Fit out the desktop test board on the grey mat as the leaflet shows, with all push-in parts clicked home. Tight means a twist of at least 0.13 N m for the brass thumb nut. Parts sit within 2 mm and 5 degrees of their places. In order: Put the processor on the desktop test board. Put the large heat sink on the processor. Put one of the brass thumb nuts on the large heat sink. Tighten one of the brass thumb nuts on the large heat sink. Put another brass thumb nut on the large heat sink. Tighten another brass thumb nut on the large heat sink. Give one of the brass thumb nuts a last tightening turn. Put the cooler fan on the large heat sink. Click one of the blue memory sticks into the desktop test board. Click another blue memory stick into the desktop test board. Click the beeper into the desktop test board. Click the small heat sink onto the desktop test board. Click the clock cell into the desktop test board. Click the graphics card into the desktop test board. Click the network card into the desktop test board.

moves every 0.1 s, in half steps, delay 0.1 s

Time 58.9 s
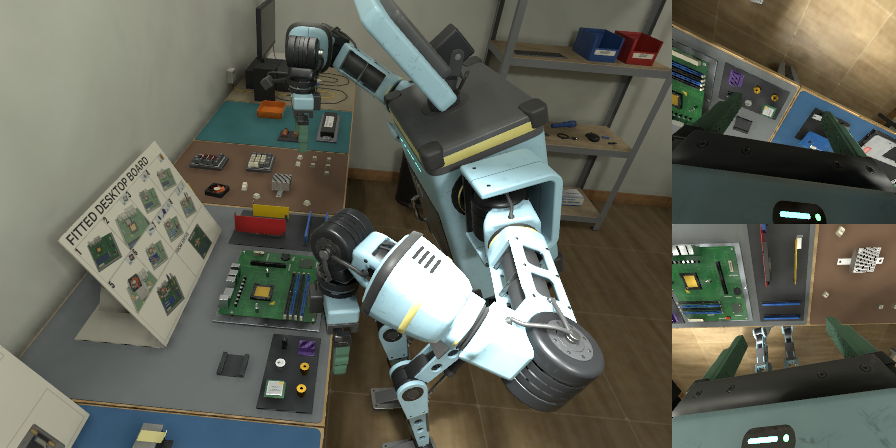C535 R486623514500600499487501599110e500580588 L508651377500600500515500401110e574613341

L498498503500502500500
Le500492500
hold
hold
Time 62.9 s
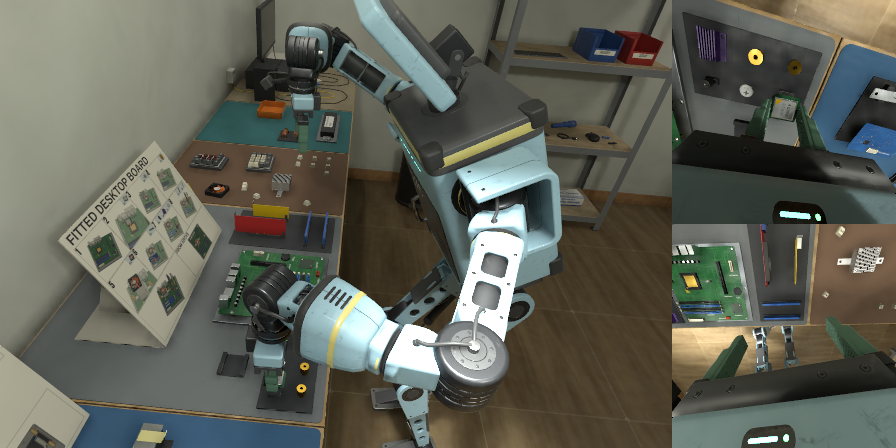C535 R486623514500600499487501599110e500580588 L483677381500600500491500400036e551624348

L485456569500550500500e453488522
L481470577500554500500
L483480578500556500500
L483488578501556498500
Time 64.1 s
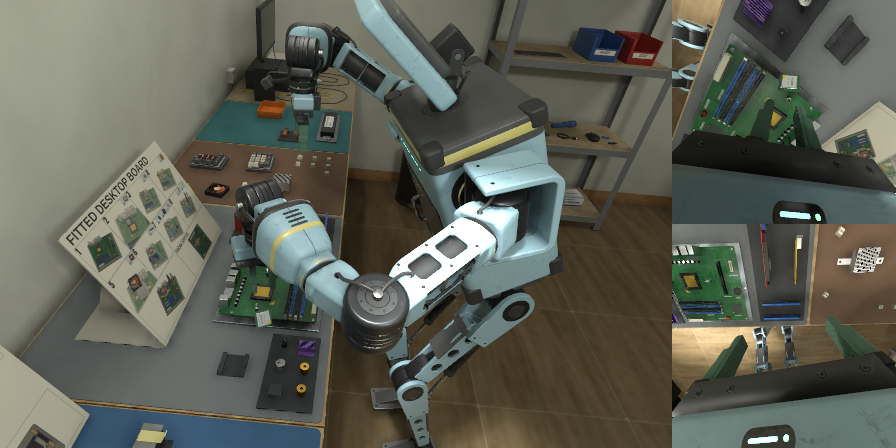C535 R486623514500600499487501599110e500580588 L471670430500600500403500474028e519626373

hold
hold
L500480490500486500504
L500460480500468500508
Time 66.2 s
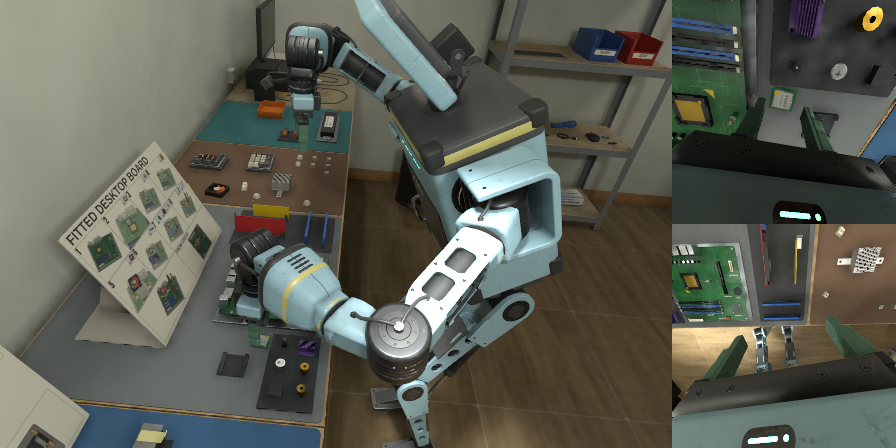C535 R486623514500600499487501599110e500580588 L472687410500600500482500402049e532634362

L502532504
L500528500499500502500
L500518500
L500510500
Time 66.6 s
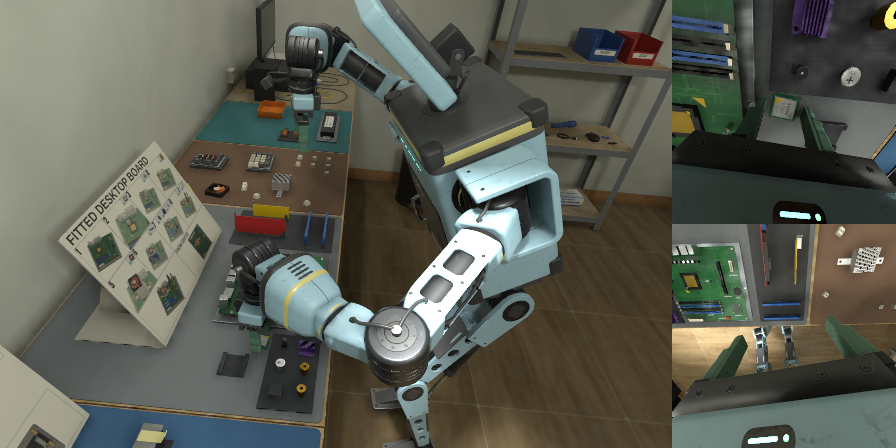C535 R486623514500600499487501599110e500580588 L472693411500600500482500402049e533636363

hold
hold
hold
L500506500498500499481
hold
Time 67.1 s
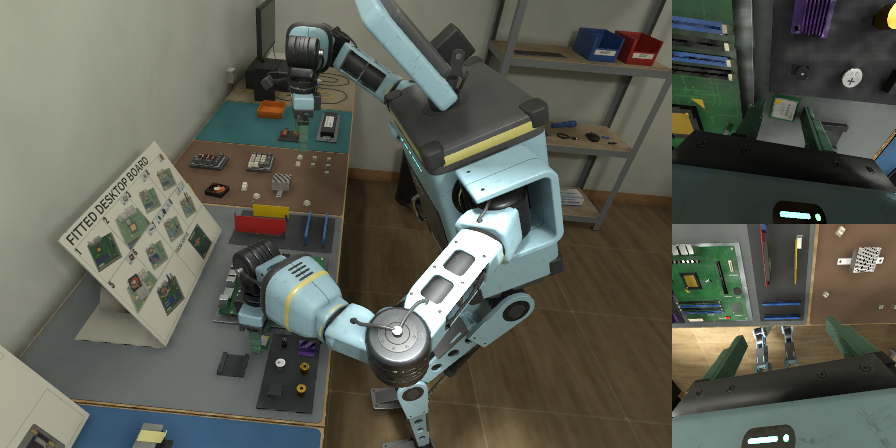C535 R486623514500600499487501599110e500580588 L472693411500600500482500402044e533636363

hold
L500506497500500500500
hold
L501506498498500499492
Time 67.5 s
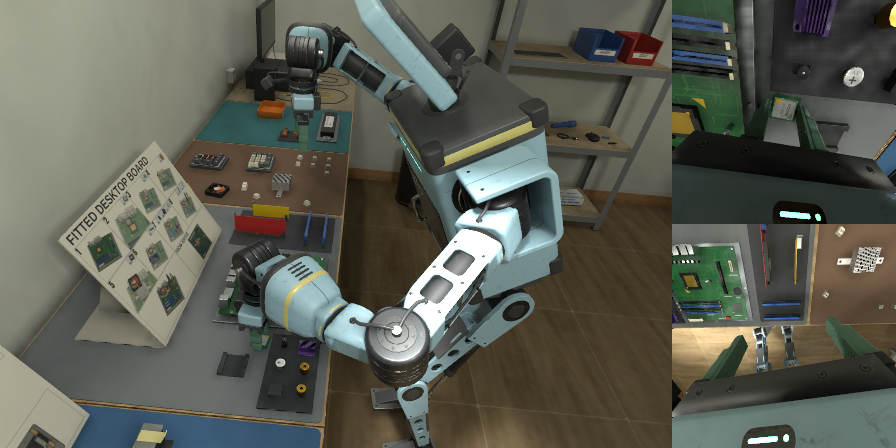C535 R486623514500600499487501599110e500580588 L472693411500600501482501402036e533636363

hold
hold
L501480498
L501452498
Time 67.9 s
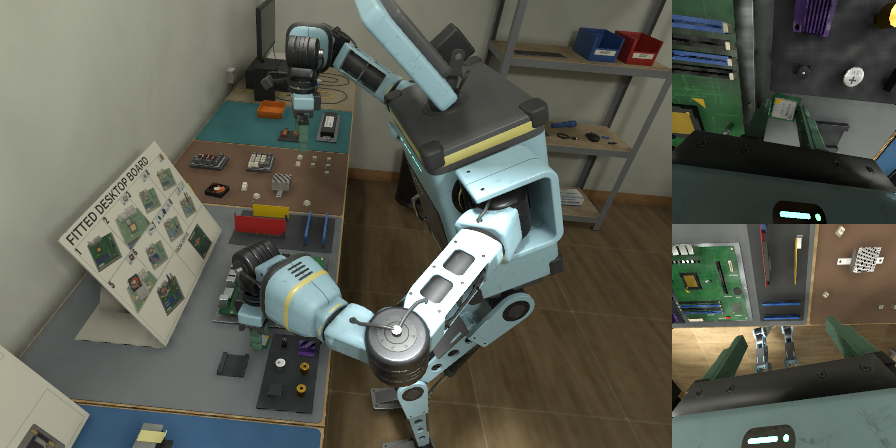C535 R486623514501600499487501599110e500580588 L472692411500600500482500402036e532636363

L500422500
L501406506500506500500e489458494
L499406522500530500500e478454506
L497420540500554500500
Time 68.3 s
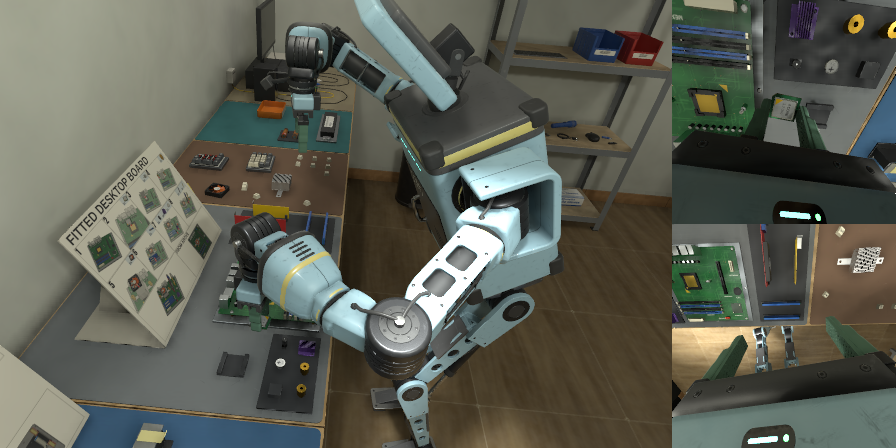C535 R486623514500600499487501599110e500580588 L472673413500600500473500404036e530628363

L494448554501568498500
L492472560500576497500
L492490560500578500500
L492502562500580500500
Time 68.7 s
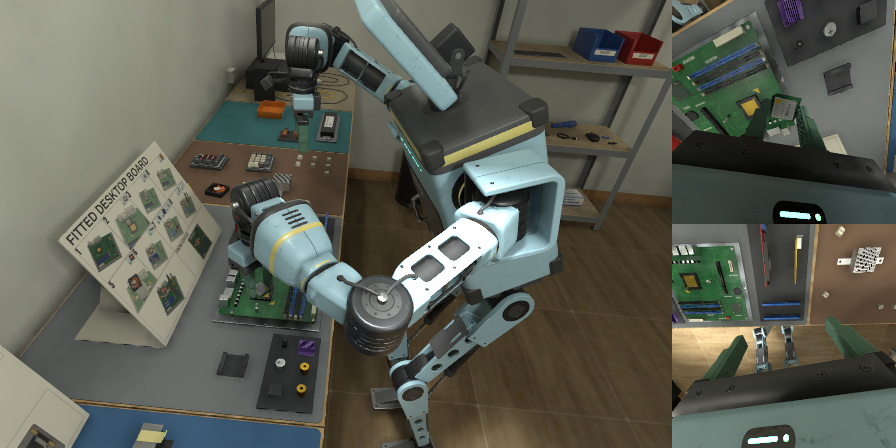C535 R486623514501600499487501599110e500580588 L470665425500600500426500433036e522625370

L492514560501578498500
L492526560501576498500e474504538
L493548558502576501500e478512536
L494562551502568501500e483522532
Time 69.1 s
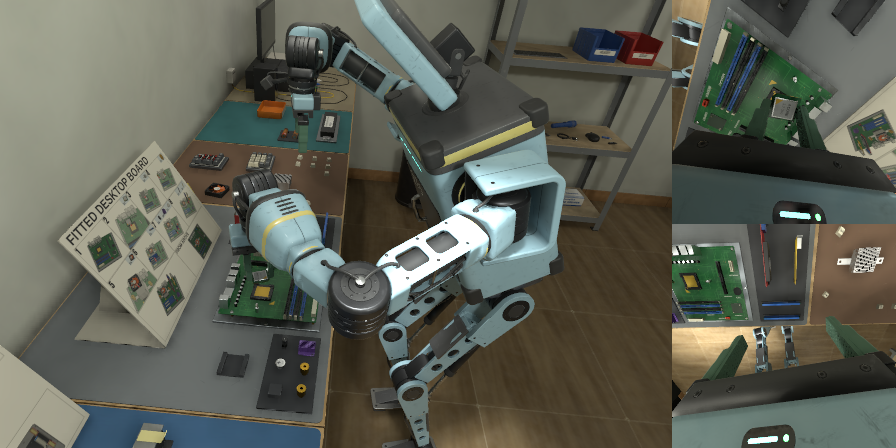C535 R486623514501600499487501599110e500580588 L469673440500600500400500492036e516626378

L497564533500544500500
L497552513500520500500
L499530504
hold
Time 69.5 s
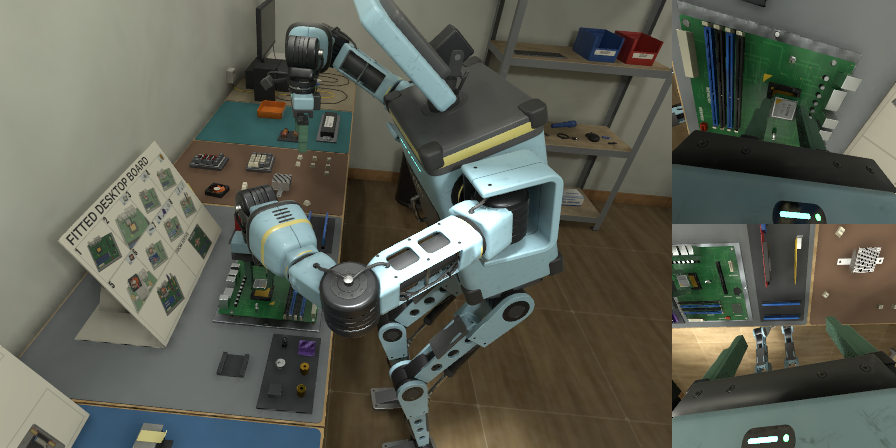C535 R486623514500600499487501599110e500580588 L468682443500600500400500507036e515631382

hold
L501500498500500500500
L501502498
L504510501
L506518502502500501500
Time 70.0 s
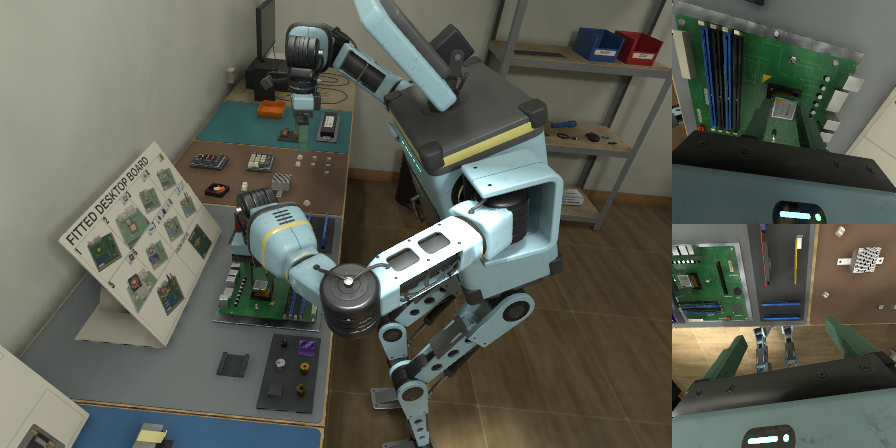C535 R486623514500600499487501599110e500580588 L469684443500600500400500506036e515631381

L504522501
L503518500
L501510498
hold
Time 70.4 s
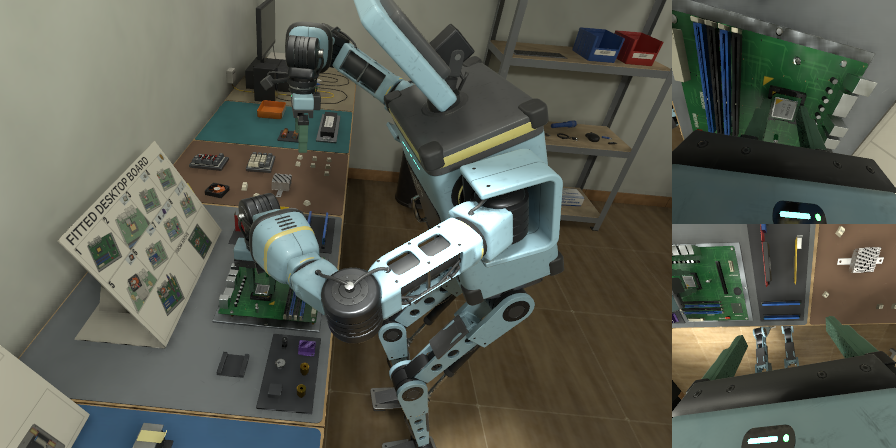C535 R486623514500600499487501599110e500580588 L469686443500600501400500507036e516633381

hold
L500496500
L500486500
L500486500
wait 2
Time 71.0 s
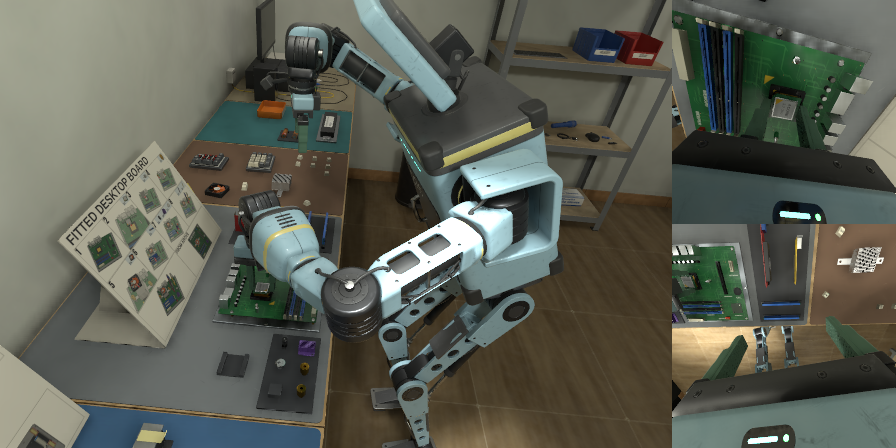C535 R486623514500600499487501599110e500580588 L469684443500600501400499507036e516632381

hold
L498504499
L498510499
L500512500
L500510500
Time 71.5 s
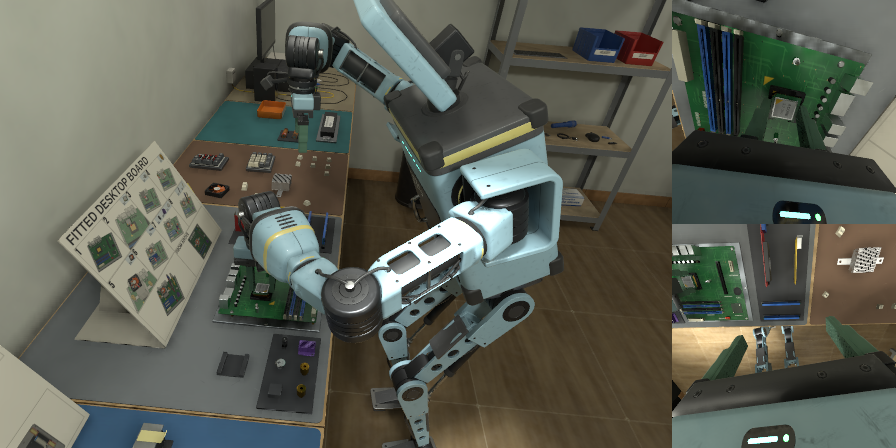C535 R486623514500600499487501599110e500580588 L469686443500600501400500506036e516633381

L500506500
hold
hold
L500502500500500500510
hold
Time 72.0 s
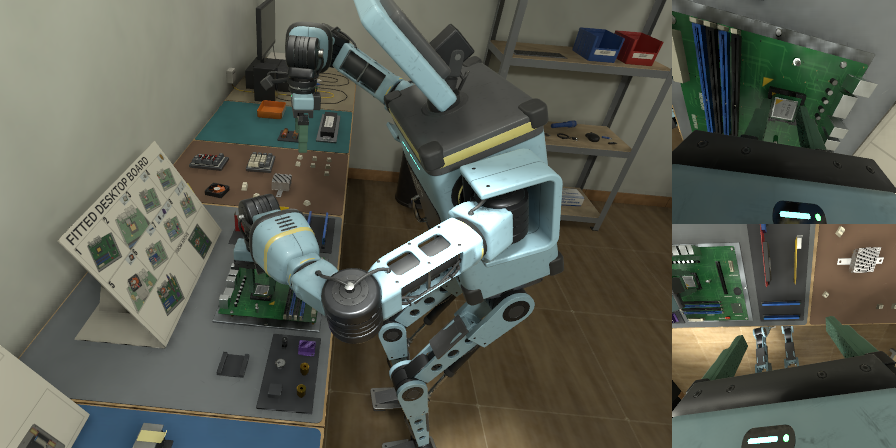C535 R486623514500600499487501599110e500580588 L469686443499600501400499507036e516633381

hold
hold
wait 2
R493510525500502500497 L502476497500496500500
R485520552500506500492 L505450491500488500500
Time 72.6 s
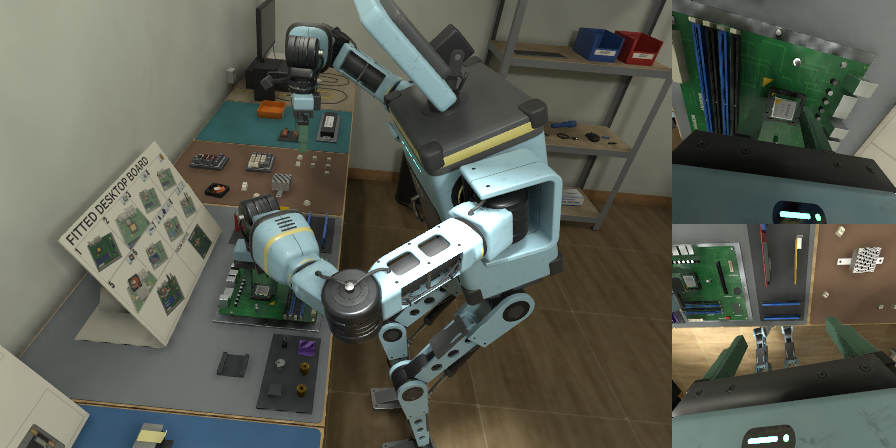C535 R486623515500600499487501599110e501581590 L469686443500600501400500506046e516633381

R479530577500508500500 L512434471500464500500
R472538592500510500496e540536569 L522432449500440500497e523468454
R471544596500510500500e548538569 L527442432500424500500
R471546596502510501495e548540562 L529454426500418497500
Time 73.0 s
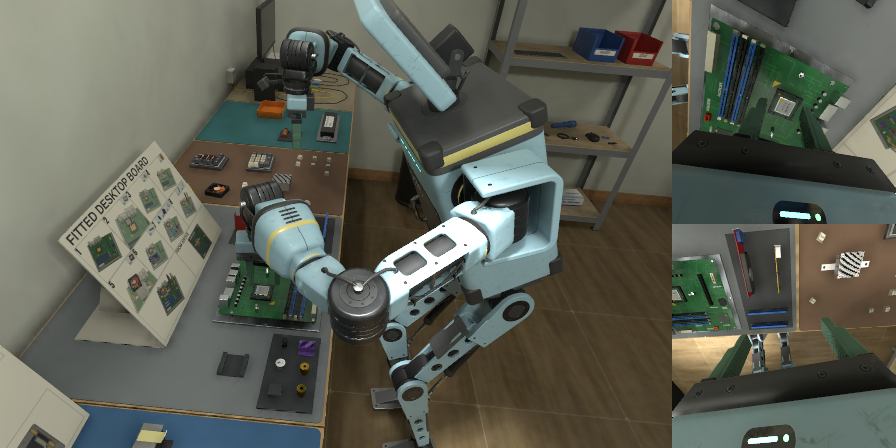C535 R480630532500600499493501600098e509589605 L473672435499600501404499473043e521627372

R474550593503510500500e545538553 L529466429500416497500
R474556593503508500496 L529470426498414499497
R473560590500508500500 L529476426500414500500
R475568585500508500497 L530482428500416500500
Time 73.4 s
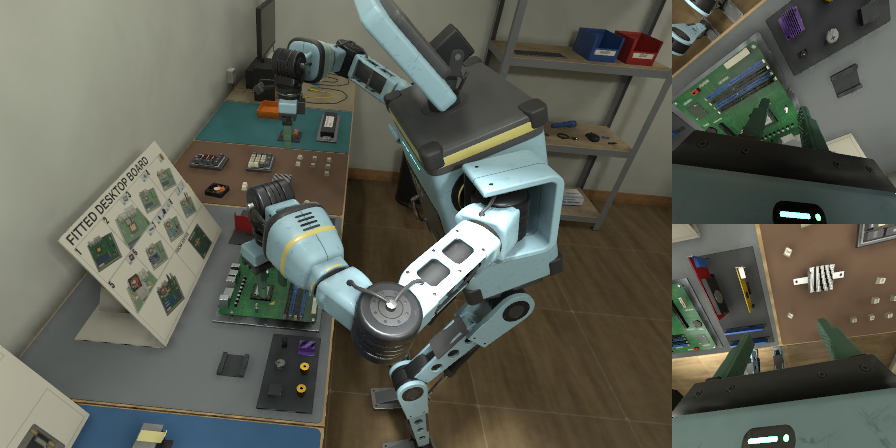C535 R474642553501600500500500600089e519598616 L479665418500600501439500421040e531625360

R477576576502508501500 L529484429498416499500
R480584568502508501500 L529488429498416499497
R483592555502506501500 L530492428500416500500
R487596540500504500500e514522508 L529496426500414500500e563484460
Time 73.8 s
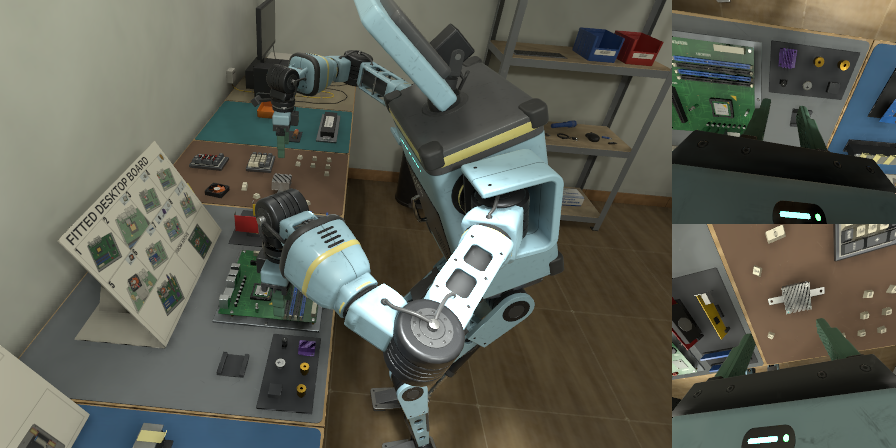C535 R469659569500600500506500600086e526606621 L486662403500600500498500400037e544623351

R493584522 L529502426500414500500
R497560510 L529508429500416500497
R499534504 L530522428498416499500
R500510500 L528534434498422499500
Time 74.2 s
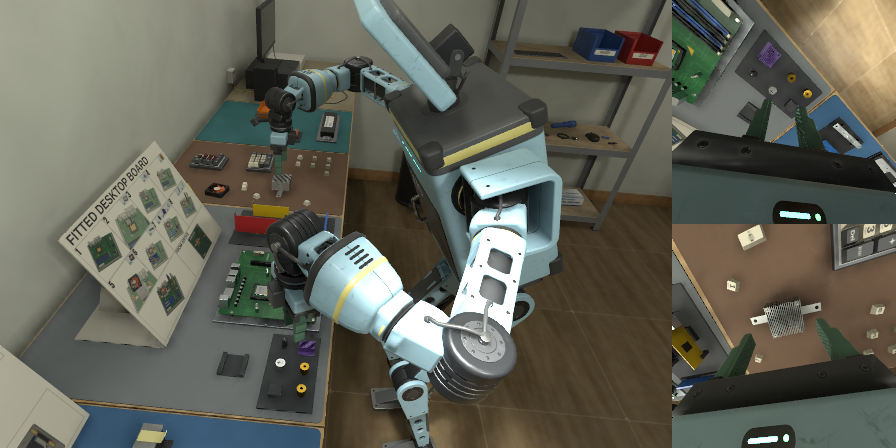C535 R468676574501600500507500600086e526609621 L493663387500600500559500419034e558621345

L518544453500446500500
L508544476500472500500
L502528491500490500500
hold
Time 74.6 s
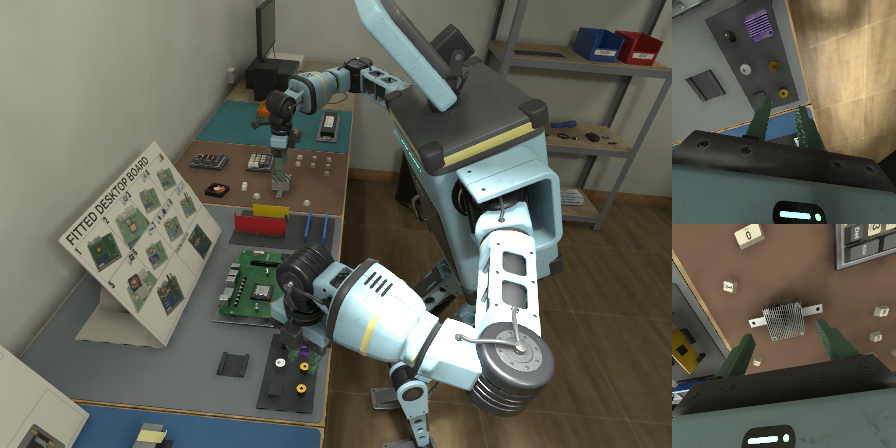C535 R468676573500600500507500600086e526609621 L496672378500600500583500444034e564621343

R500500500
L502500501
R500504500
R500516500500502500500
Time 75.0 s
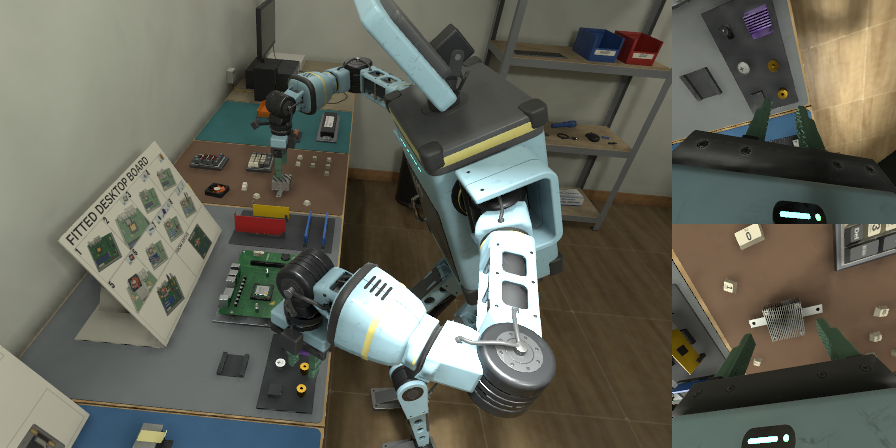C535 R468676573500600500507500600086e526609621 L496672378500600500583500444034e565621343

R500530503
R500540503
R500542500
R500540500500500503500
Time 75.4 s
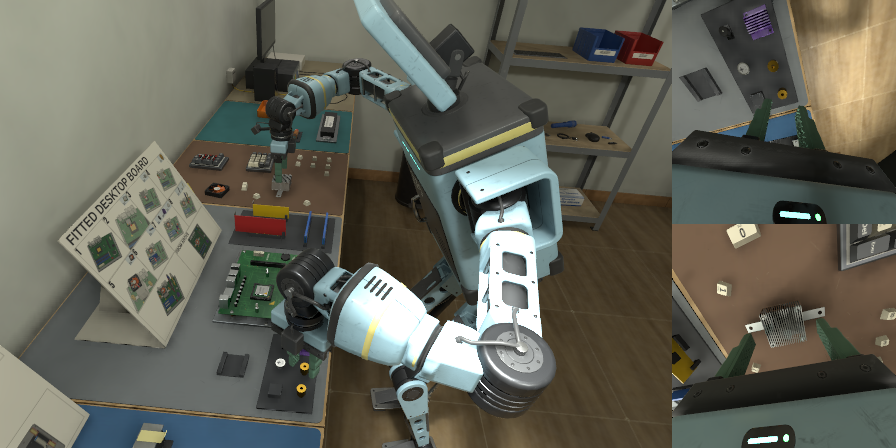C535 R468683574501600500508500600086e525611621 L496672378500600500583500444034e565621343

R500536500
R500524500500500500500
R500510500
R500502500
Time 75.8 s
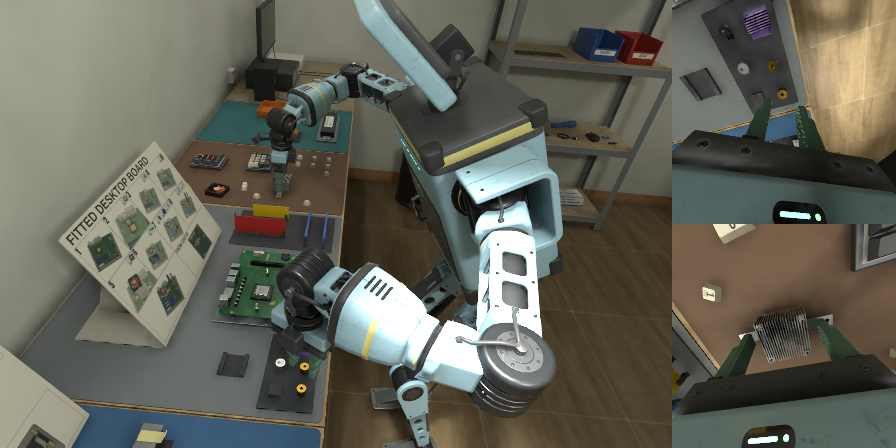C535 R468689574500600500508500600086e524613620 L496672378500600500583500444034e565621343

hold
R500500500500500500460
R500500500500500500460
R500500500500500500460
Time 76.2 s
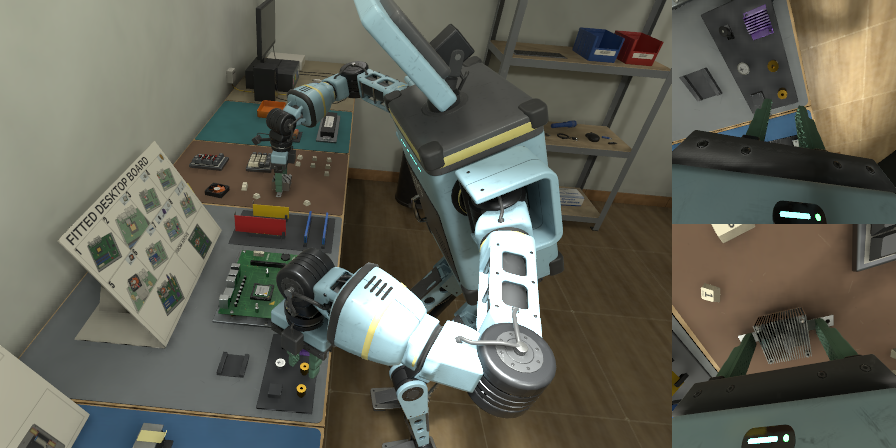C535 R468690574500600500508500600061e524613620 L496672378500600500583500444034e565621343

R500500500500500500460
R500500500500500500490
R500500500500500500490
R500500500500500500490
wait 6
R500474500
R500444500
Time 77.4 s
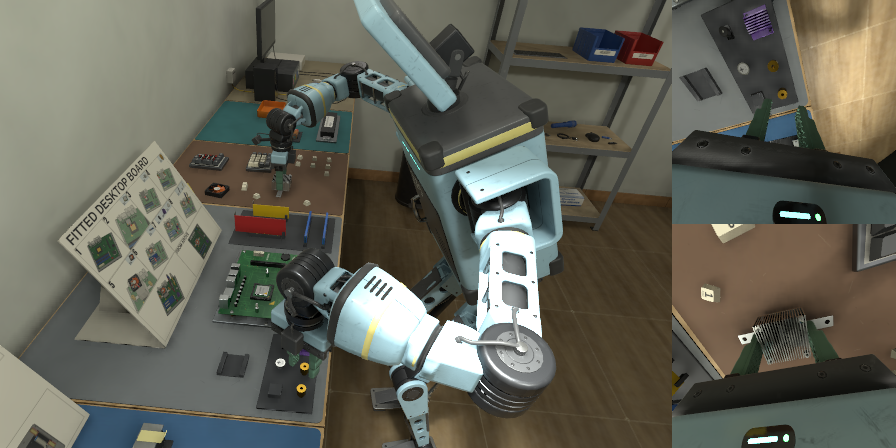C535 R468689574500600500508500600057e525612620 L496672378500600500583500444034e565621343

R500418497e511476506
R501410488e503470502
R500420457 Le501496498
R502438426
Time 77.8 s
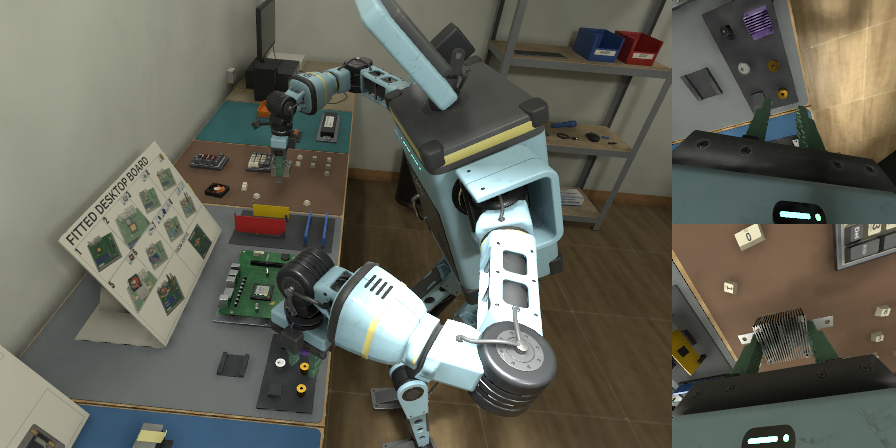C535 R468672572500600500508500600057e525607620 L496672378500600500583500444034e565621343

R498452405
R500468394
R500476392
R500480392
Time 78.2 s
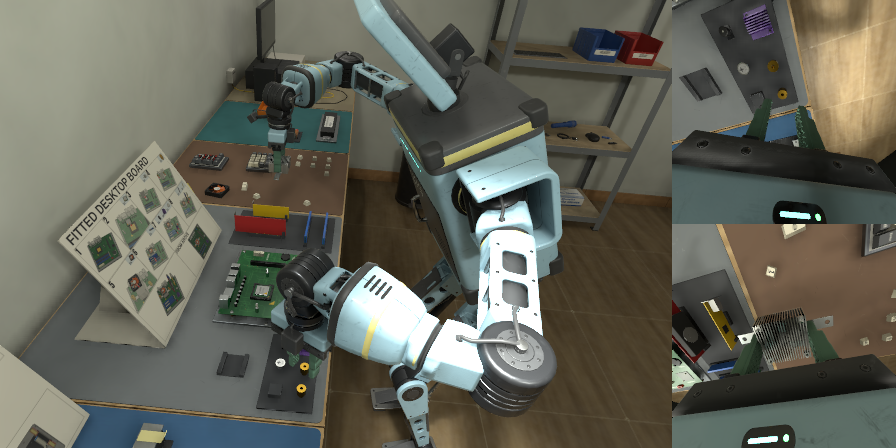C535 R468662551500600500508500600057e511602610 L496672378500600500583500444034e565621343

R500484392
R500488392
R500490389e441482419
R499494390
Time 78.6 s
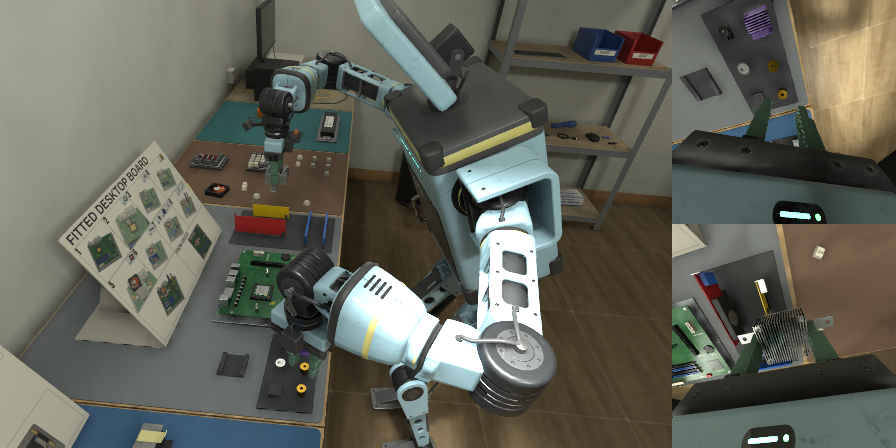C535 R469660527500600500508500600057e498599594 L496672378500600500583500444034e565620343

R499494390
R500498392
R501498390e463490404
R501500390
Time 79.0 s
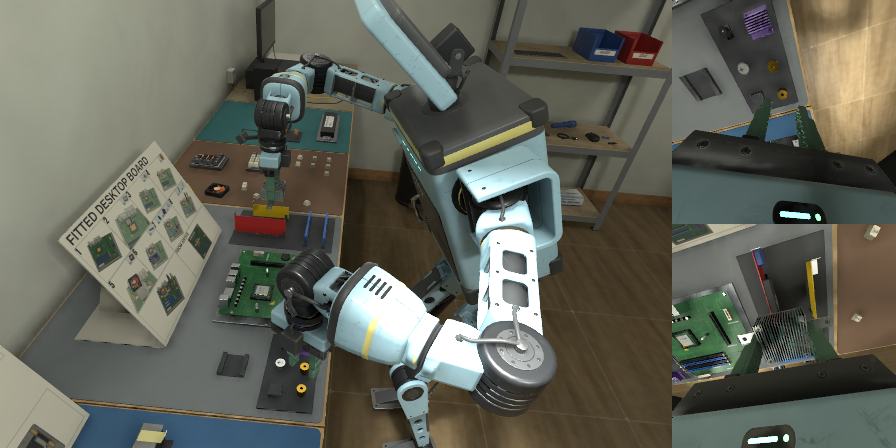C535 R469659503501600500508500600057e488598573 L496672378500600500583500444034e565620343

R501502390
R501506390
R500508392
R500512392
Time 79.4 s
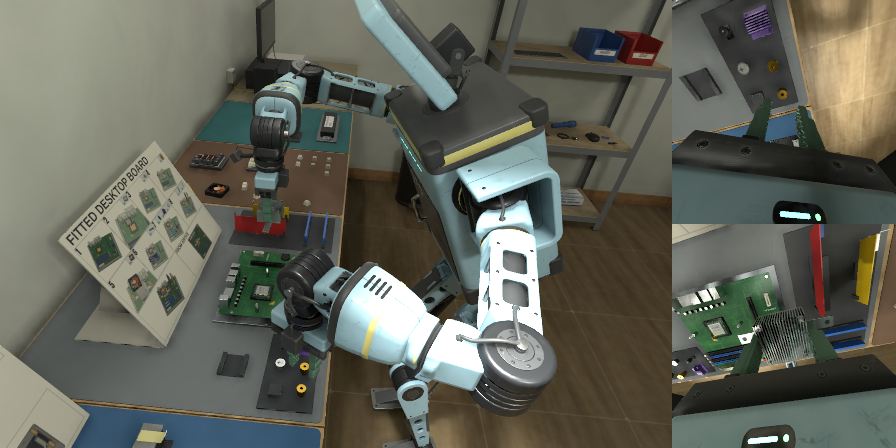C535 R469660479501600501508499600057e484599550 L496672378500600500583500444034e565620343

R500516392
R499520393499498502500
R500530394
R500538404
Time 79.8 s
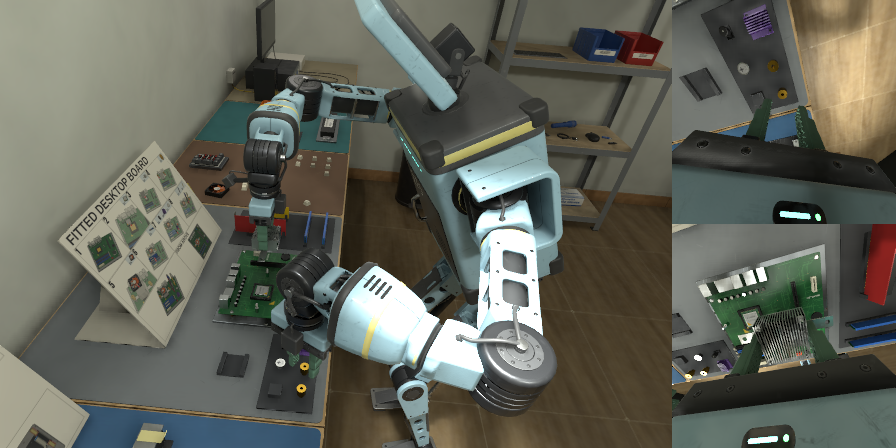C535 R469664455500600501507499600057e487603525 L496672378500600500583500444034e565620343

R498544433
R498544463
R497528488
hold
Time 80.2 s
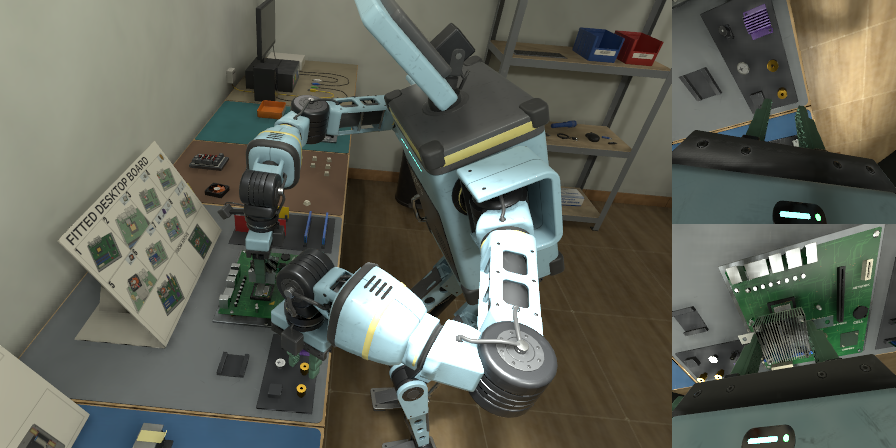C535 R469673442500600501507499600057e491609514 L496672378500600500583500444034e565620343

hold
hold
R498508503
R495518506
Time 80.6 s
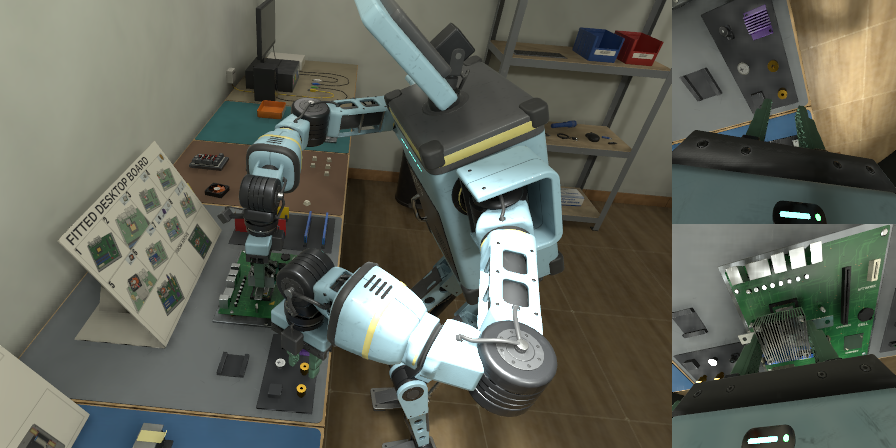C535 R469674442500600500507500600057e491609515 L496672378500600500583500444034e565620343

R495520506
R495520506498500499500
R498520503
R499522502
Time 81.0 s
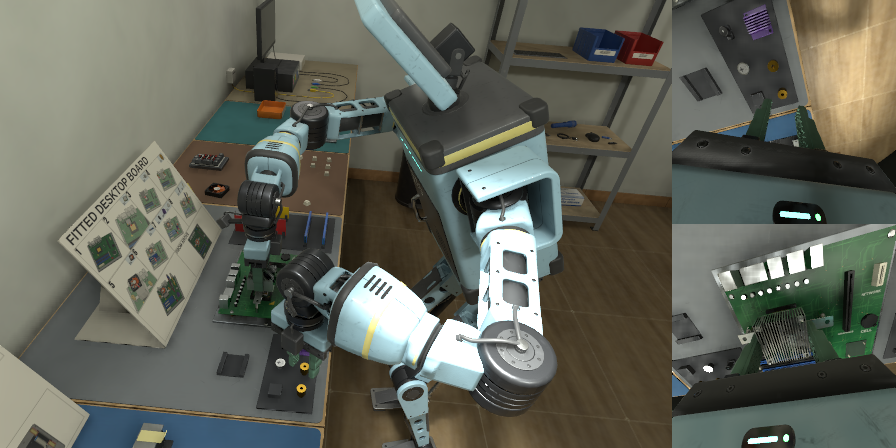C535 R468680443501600499507501600057e490612516 L496672378500600500583500444034e565620343

R500520500
R500520500
hold
R500502500
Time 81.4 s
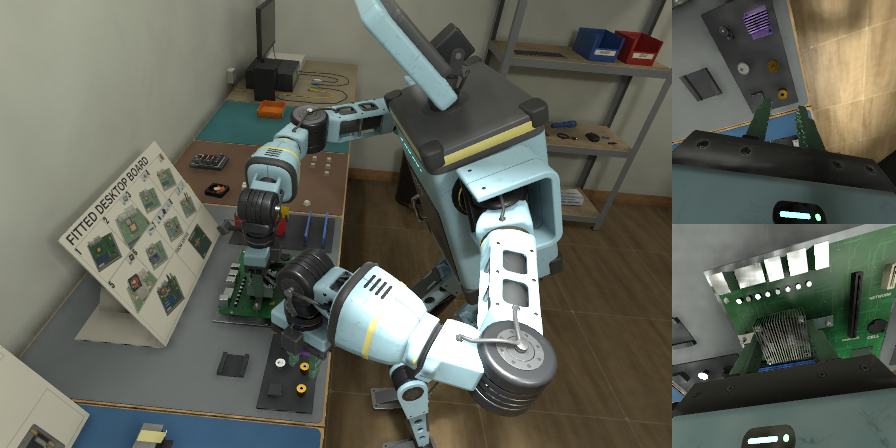C535 R468683443500600500507500600057e491614515 L496672378500600500583500444034e565620343

hold
hold
R500502500500500500510
hold
hold
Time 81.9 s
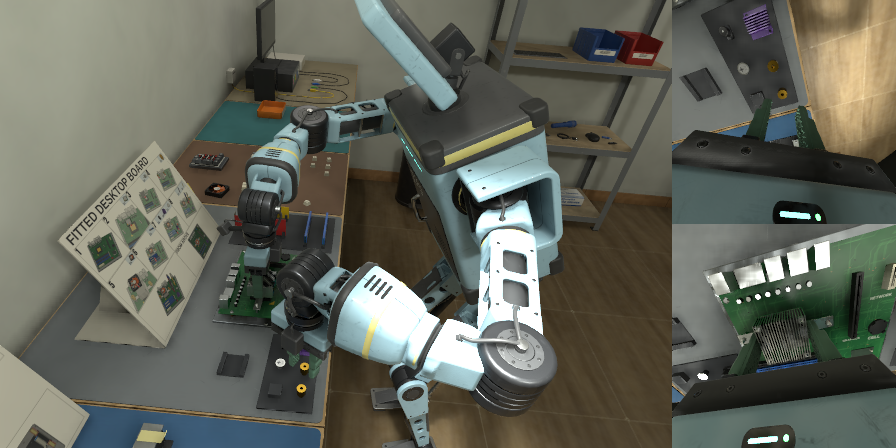C535 R468683443500600500507500600067e491615515 L496672378500600500583500444034e565620343

hold
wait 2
R500476500 L498498499500486500500
R500448503 L498496499500470500500
R498428509e494452511 L499506502500452500500
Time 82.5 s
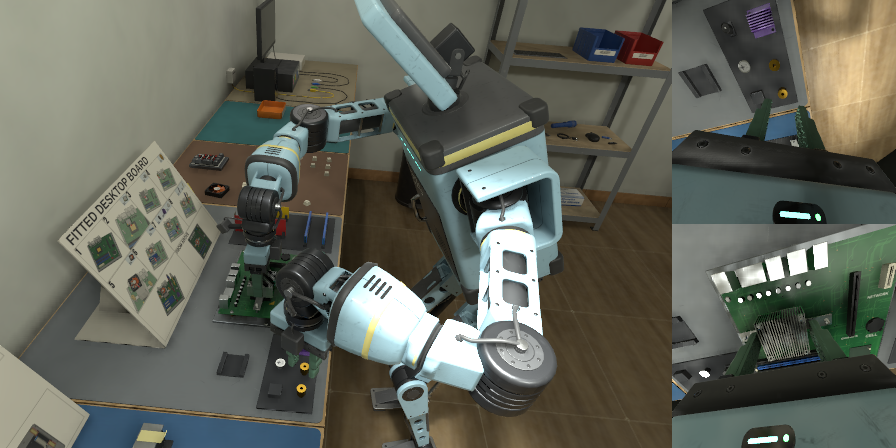C535 R468677443500600499507501600067e490611516 L496671378500600500589500454034e565620343

R491424521501502498500 L499520502499436502500
R478432549501504498500 L498530499497428500500
R468450574500504500503 L498534499500430500500
R461462591500504500500 L497536500500444500500
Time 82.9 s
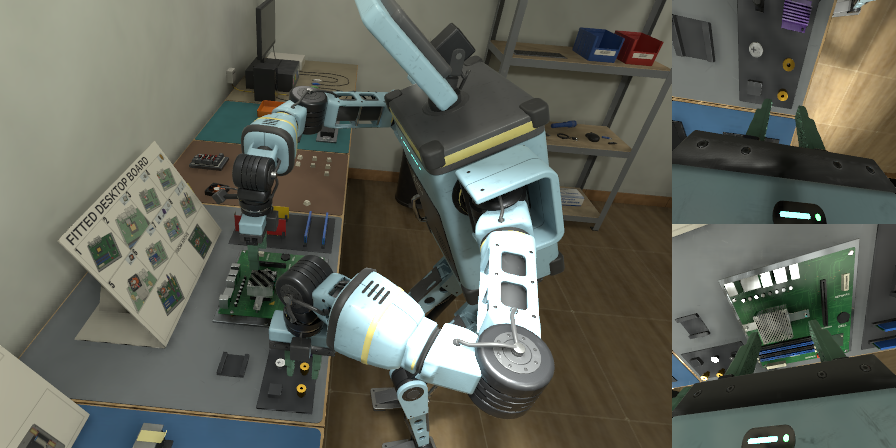C535 R463662456500600500510500600070e487602526 L496678378500600500600500508034e564623343

R461472594500504500500 L497536500500464500500
R461480594500504500500 L500522500500482500500
R460484595501506498503 L501508498
R458486597
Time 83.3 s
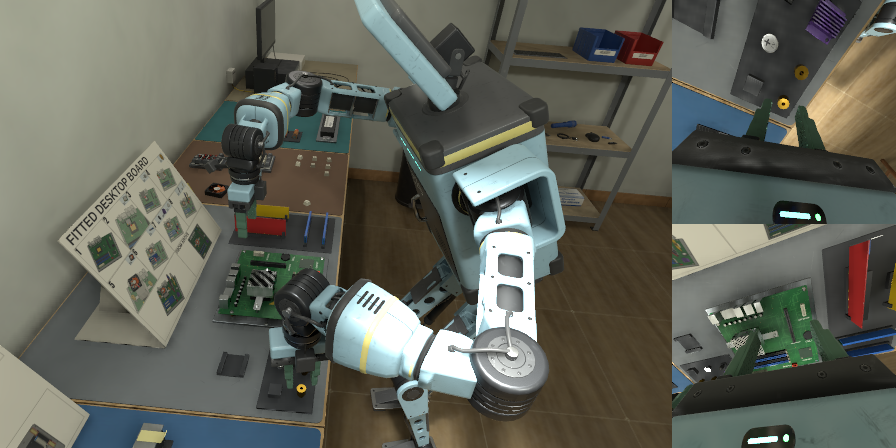C535 R455658474501600500513500599073e484600544 L496682378500600500598500520034e564624343

R457490595500504500500
R456492597502506501500
R458494597502506501503e507494563
R460498595500504500500e509494560
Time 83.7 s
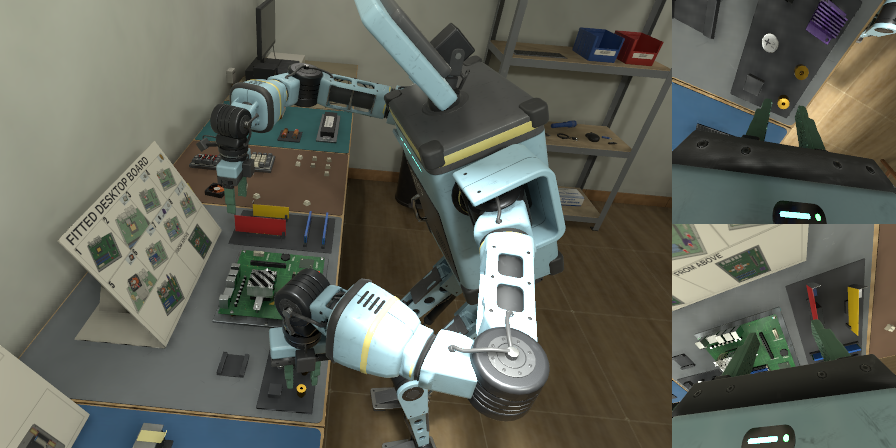C535 R445656495500600500517500599076e485599560 L496682378500600500598500519034e564624343

R460500598500504500500
R458500597500504500500
R457502598501506498503
R460506595
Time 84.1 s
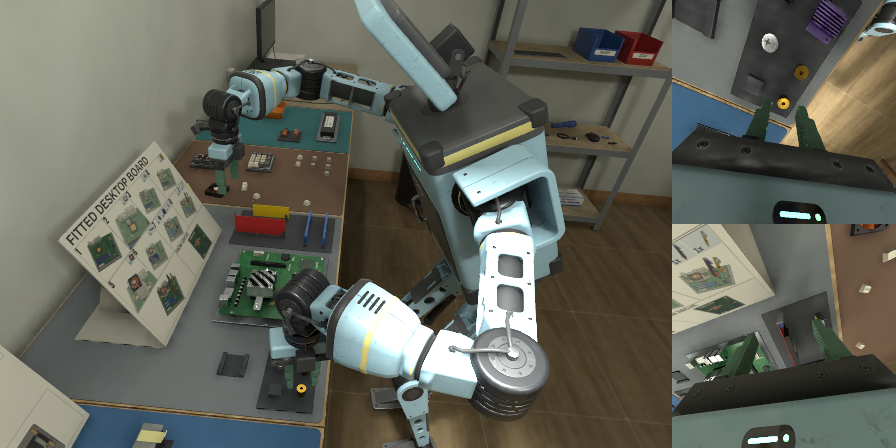C535 R436656516501600500520500598079e488600572 L496682378500600500598500519034e564624343

R460508595502504501500
R458510597502506501500
R458514597500506500503
R458518597500504500500
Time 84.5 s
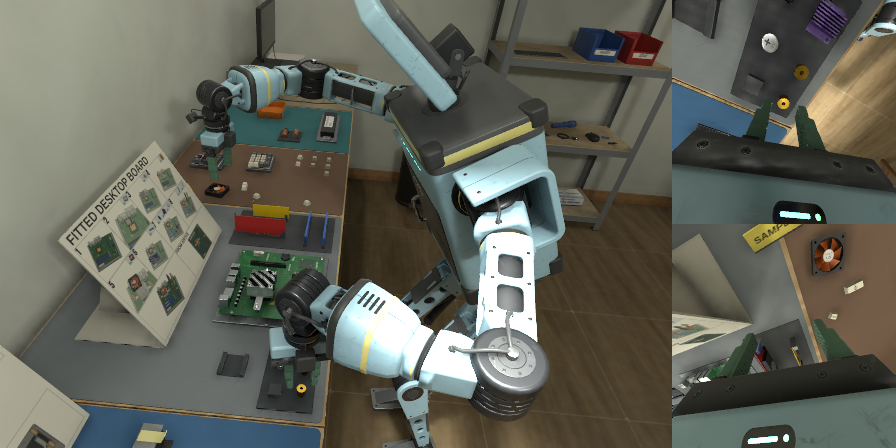C535 R427659537501600500524500597082e490602580 L496682378500600500598500519034e564624343

R459522592500504500500
R461532591500506500500
R463540580
R475546556502502501500
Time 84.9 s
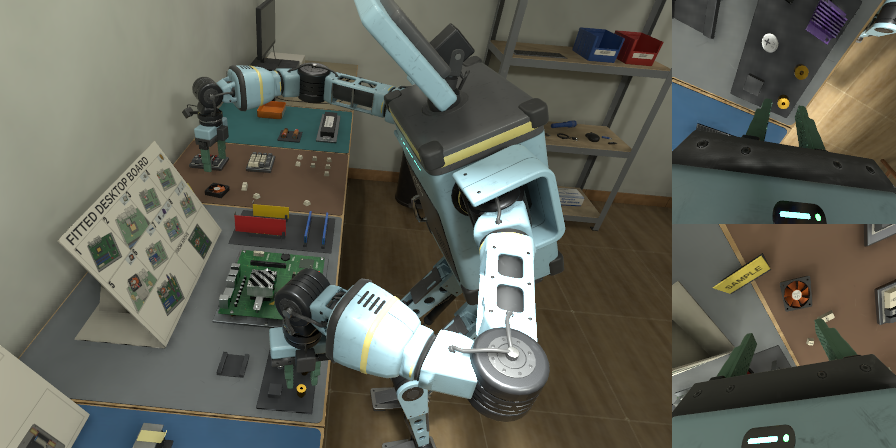C535 R418666557501600500527500596082e490607581 L496682378500600500598500519034e564624343

R487544530
R494528511
R499508502
hold
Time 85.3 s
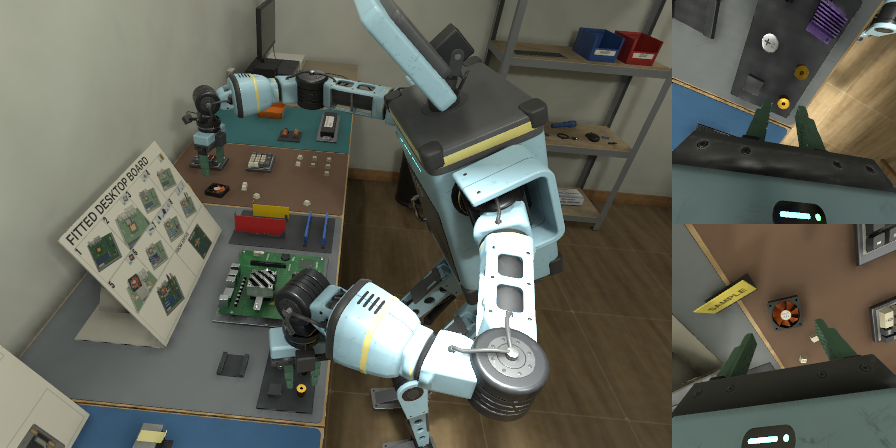C535 R416672561501600500527499596082e490610580 L496682378500600500598500519034e564624343

hold
L498512499
L498524499
L500530500
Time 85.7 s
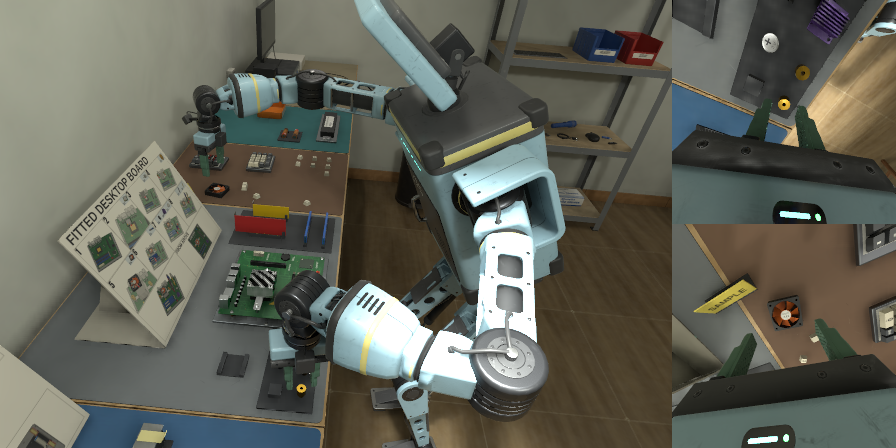C535 R417672561500600501527499596082e490610581 L495684378500600500598500519034e564625344

L500528500
L500518500
L500508500
hold
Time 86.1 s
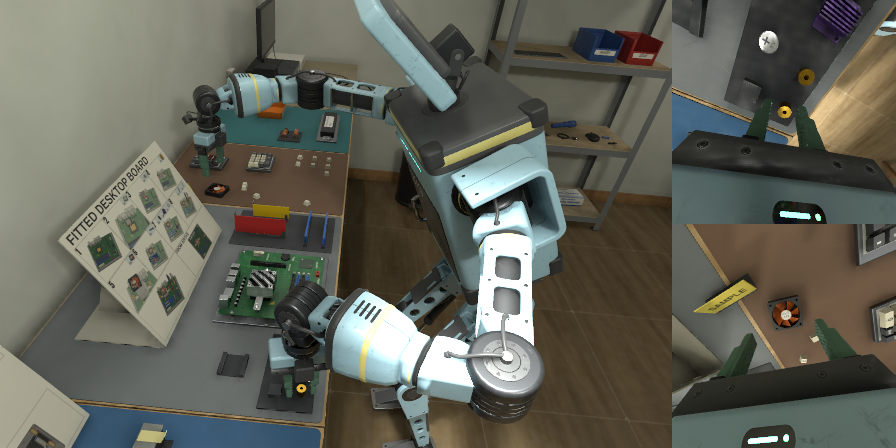C535 R417672561500600501527499596082e490610581 L495689378500600500598500519034e564626344

L500502500
L500500500500500500466
L500500500
hold
hold
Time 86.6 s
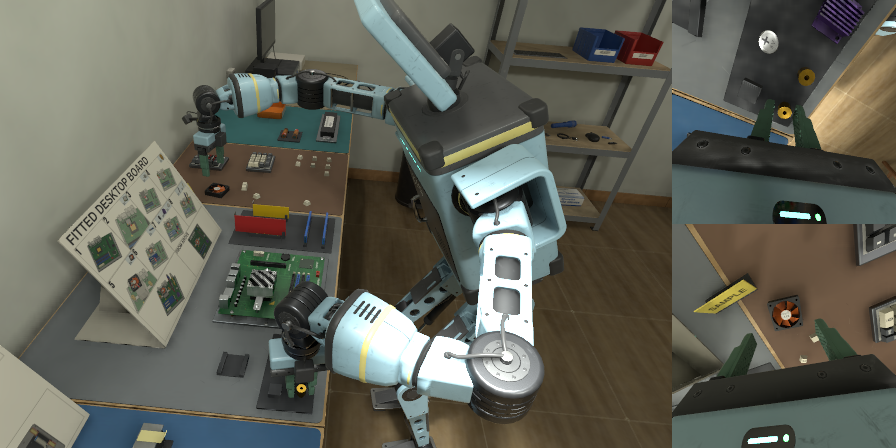C535 R417672561500600501527499596082e490610581 L495689378500600500598500519016e564627344

hold
hold
L500476500
L500448503
L493424515
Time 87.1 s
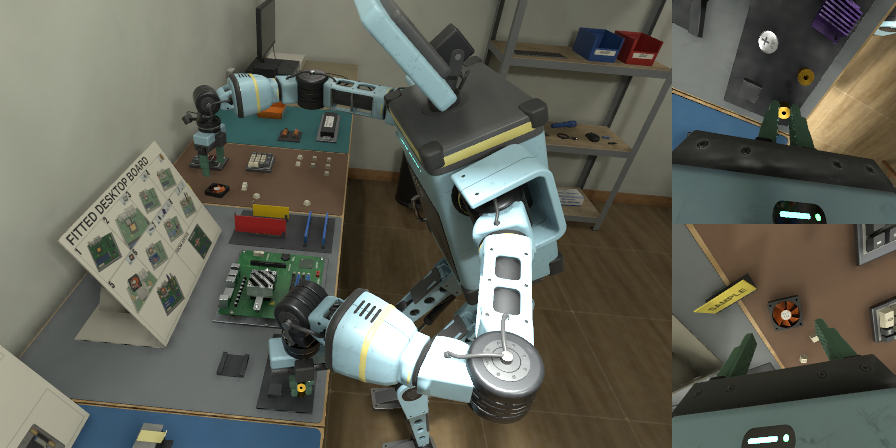C535 R416672561500600501527499596082e490610580 L495685378500600500598500519016e564625344

L484414531e471480505
L471422551
L462438569
L457456583500500500500
